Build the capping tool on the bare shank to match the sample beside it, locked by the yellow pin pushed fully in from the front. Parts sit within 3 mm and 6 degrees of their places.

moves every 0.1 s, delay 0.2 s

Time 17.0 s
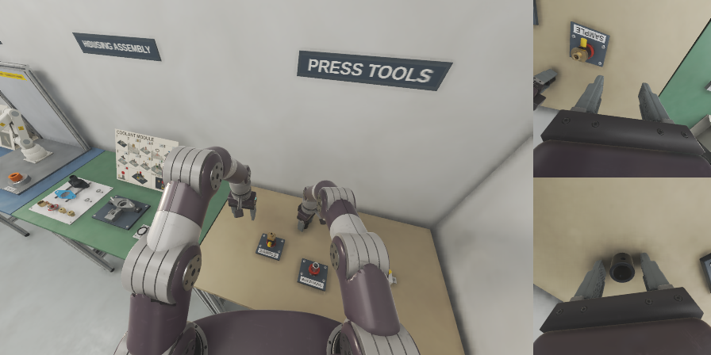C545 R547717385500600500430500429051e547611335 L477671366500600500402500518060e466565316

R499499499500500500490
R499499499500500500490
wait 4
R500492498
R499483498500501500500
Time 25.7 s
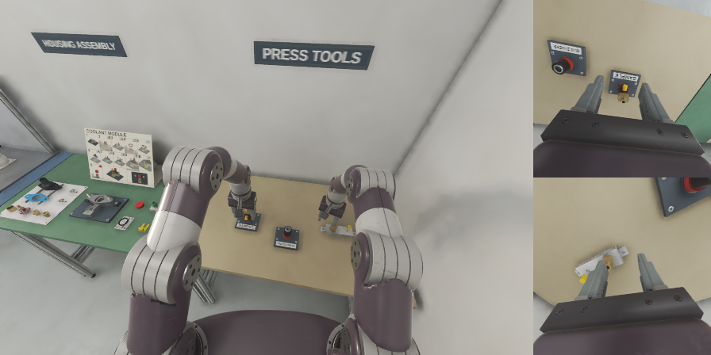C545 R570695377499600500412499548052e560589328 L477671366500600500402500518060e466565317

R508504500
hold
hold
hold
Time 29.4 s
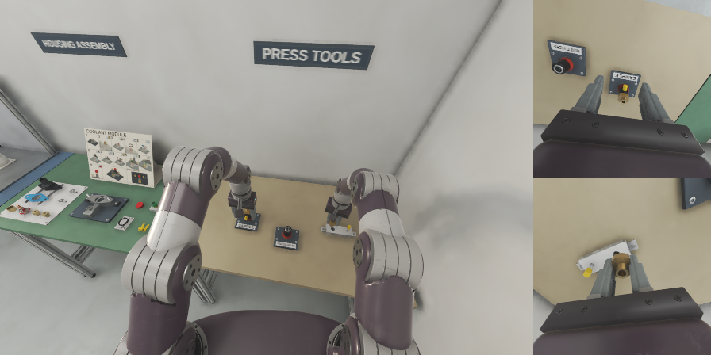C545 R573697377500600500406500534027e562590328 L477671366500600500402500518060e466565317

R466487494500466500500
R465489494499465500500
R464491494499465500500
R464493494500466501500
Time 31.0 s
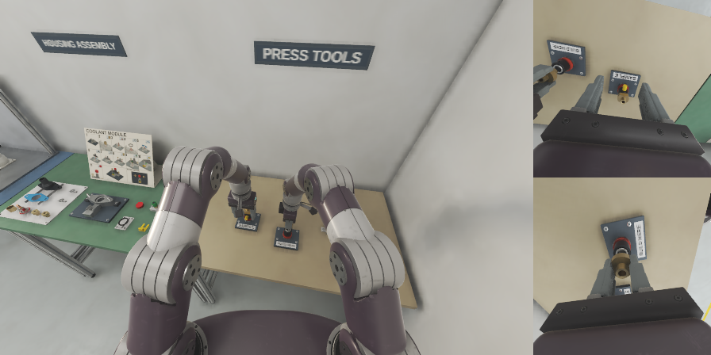C545 R524691370500600500481500402027e533582324 L477671366500600500402500518060e467565316

hold
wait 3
R500502500500499500500
R500506500
R500508500
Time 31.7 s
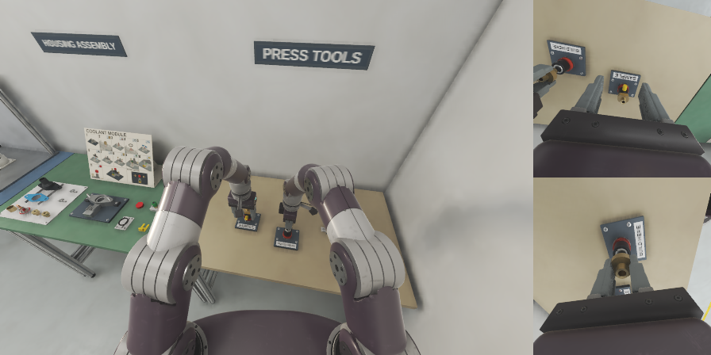C545 R524692370500600500481500402027e533583324 L477671366500600500402500518060e467565317

R500508499
R500508499
R500508499
R500508499
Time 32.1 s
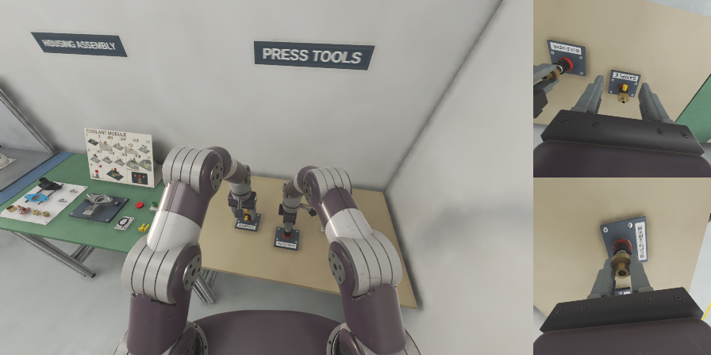C545 R524695371500600500482500402027e533585325 L477671366500600500402500518060e467565316

R500508499
R500507499
R500505499
hold
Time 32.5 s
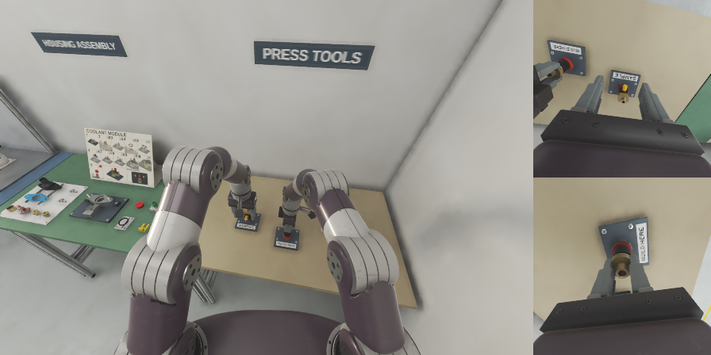C545 R524699371500600500482500402027e533588326 L477671366500600500402500518060e467565317

hold
R500500499500500500515
hold
hold
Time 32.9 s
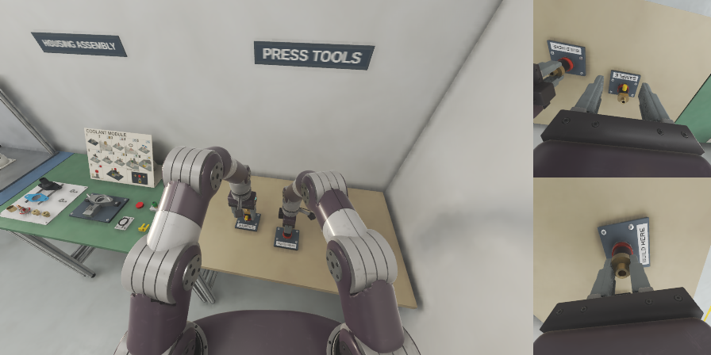C545 R524701371500600500482500402027e533589327 L477671366500600500402500518060e467565317

hold
R500498499
R500494498
R500488498
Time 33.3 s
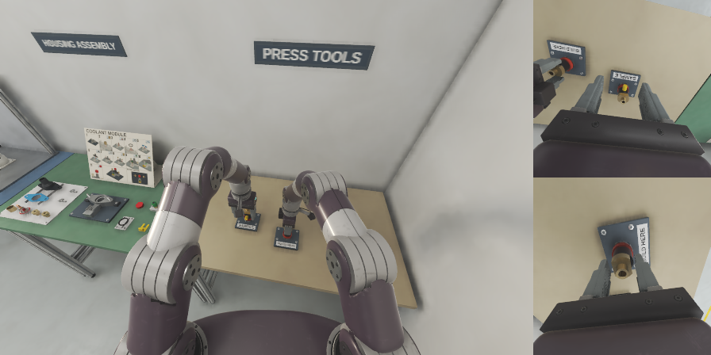C545 R524701371500600500482500402042e533589327 L477671366500600500402500518060e467565317

R500480499
R503475499500499499500
R519477500504493495500
R536482502510487490500
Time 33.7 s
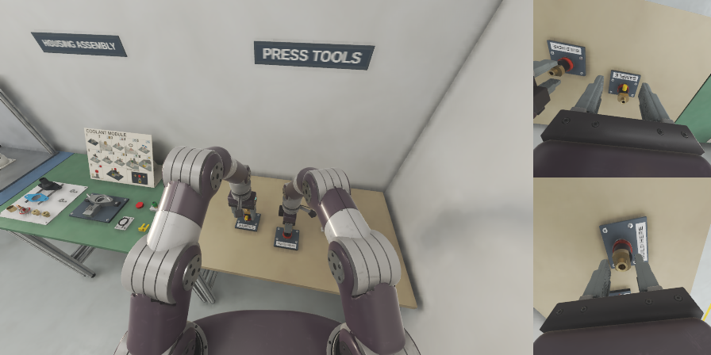C545 R525694371501600500482500402042e533584325 L477671366500600500402500518060e467565317

R549488503512483485500
R555492503512482483500
R557496503510482481500
R557498502508484479500
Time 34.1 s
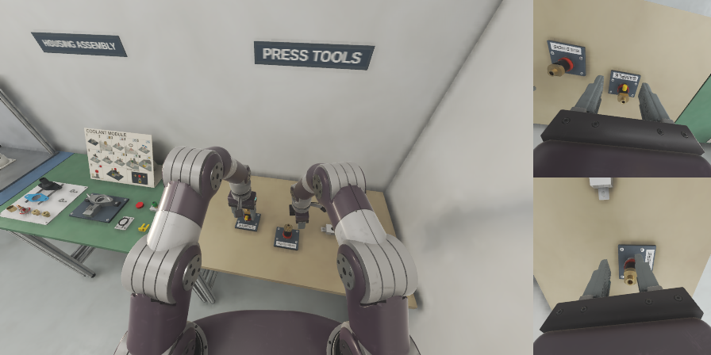C545 R540688372514598514502514401042e537578321 L477671366500600500402500518060e467565317

R557500502507485477500
R557502502506487476500
R557504502503489475500
R556506501501491474500
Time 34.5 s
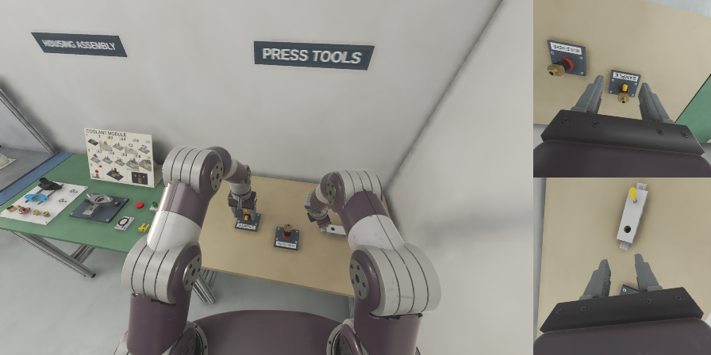C545 R564688373536588531530520407042e543579317 L477671366500600500402500518060e466565317

R551509500500493476500
R544510500499495479500
R531509500499497484500
R518507499499498489500
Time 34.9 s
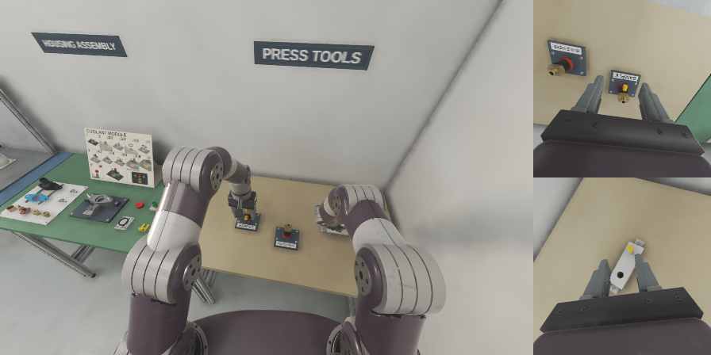C545 R586692374559572537546507412042e549589316 L477671366500600500402500518060e466565317

R508503498
hold
hold
hold
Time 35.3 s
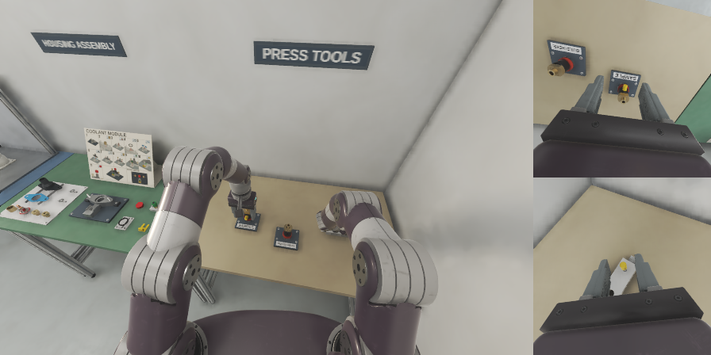C545 R593694374567565537549500413042e551596318 L477671366500600500402500518060e466565317

R502503501
R504508503
R507515504
R508520505
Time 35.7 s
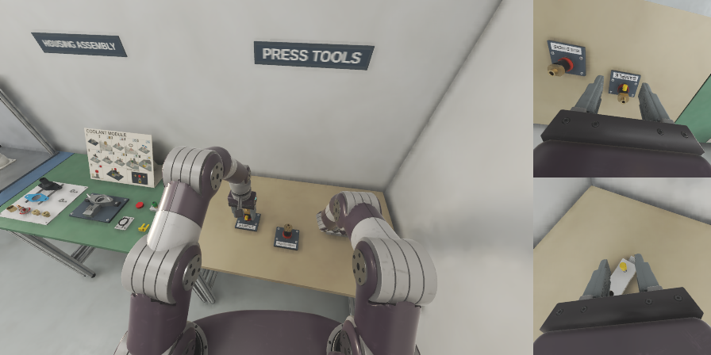C545 R594695374567564537549500413042e551597318 L477671366500600500402500518060e466565317

R508517505
R505511503
R503506501
R501503500
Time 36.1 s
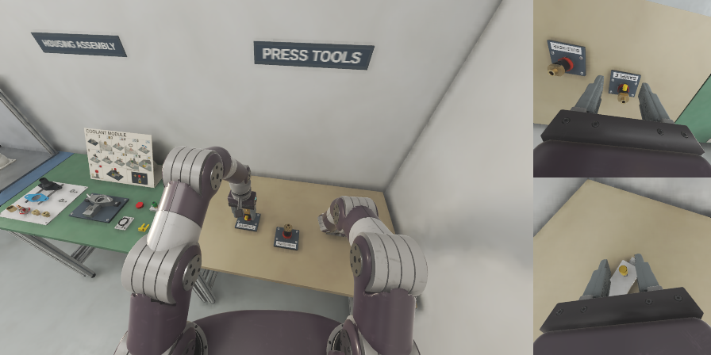C545 R597703377567565537549499413042e554606321 L477671366500600500402500518060e466565316

hold
hold
R499499499500500500460
R499499499500500500460
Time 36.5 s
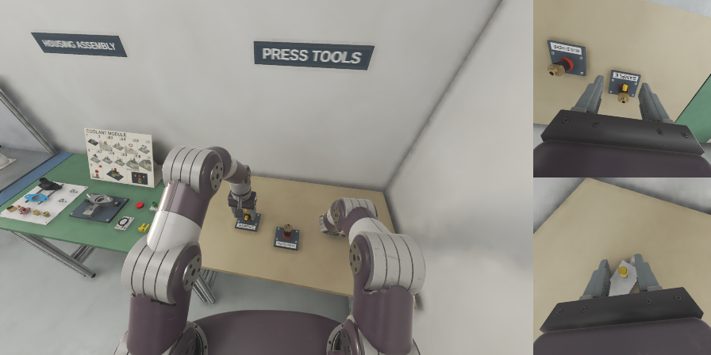C545 R598704377567564537549500413042e554607321 L477671366500600500402500518060e466565317

R500499499501500500476
hold
hold
hold
